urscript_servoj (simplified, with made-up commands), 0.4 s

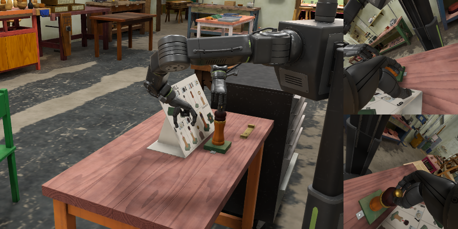R joints 80 4 -101 76 121 -68 -83, 398 106 185, 0 0 -100, -81 58 0, 17, tips 13 24 104, 21 54 105, 5 54 105, -8 34 53, -18 33 48. L joints 87 67 -120 92 136 -67 -108, 384 300 152, -10 -8 -99, 38 92 -11, 50, tips 12 -8 105, 20 -70 105, 5 -71 105, -8 -34 56, -18 -33 51. Torso joints 875. Base. Camera -707 1139 690, 77 -54 -34, -57 -82 4
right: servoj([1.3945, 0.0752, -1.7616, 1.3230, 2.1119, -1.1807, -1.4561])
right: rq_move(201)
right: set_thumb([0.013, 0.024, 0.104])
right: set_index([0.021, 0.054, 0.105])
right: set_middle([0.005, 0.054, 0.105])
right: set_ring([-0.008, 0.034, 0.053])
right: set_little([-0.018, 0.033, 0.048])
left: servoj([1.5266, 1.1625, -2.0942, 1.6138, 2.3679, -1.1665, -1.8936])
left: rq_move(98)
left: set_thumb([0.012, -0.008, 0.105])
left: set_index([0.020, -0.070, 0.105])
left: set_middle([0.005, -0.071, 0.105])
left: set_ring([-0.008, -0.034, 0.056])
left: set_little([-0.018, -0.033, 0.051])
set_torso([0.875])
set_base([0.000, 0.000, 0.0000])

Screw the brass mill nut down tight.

right: servoj([1.4595, 0.1966, -1.8554, 1.5560, 2.0048, -0.8171, -0.9725])
right: rq_move(249)
right: set_thumb([0.014, 0.039, 0.099])
right: set_index([0.019, 0.046, 0.103])
right: set_middle([0.005, 0.049, 0.103])
right: set_ring([-0.008, 0.034, 0.051])
right: set_little([-0.017, 0.033, 0.046])
left: servoj([1.5244, 1.1609, -2.0947, 1.6136, 2.3677, -1.1634, -1.8939])
left: rq_move(96)
left: set_thumb([0.013, -0.008, 0.105])
left: set_index([0.020, -0.070, 0.106])
left: set_ring([-0.008, -0.033, 0.055])
set_torso([0.876])
set_base([0.000, 0.000, 0.0002])
